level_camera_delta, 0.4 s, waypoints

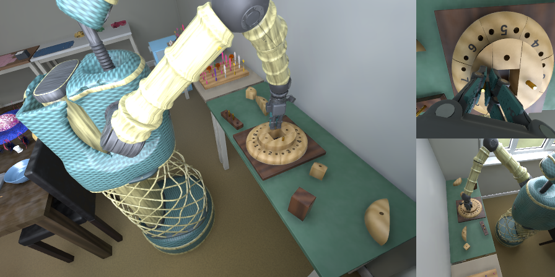R 223 701 741, 0 100 0, 1 0 -100, 8. Base. Camera 803, -11 71 70, 99 15 0

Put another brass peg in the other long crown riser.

R500503500500500499517 B500500500
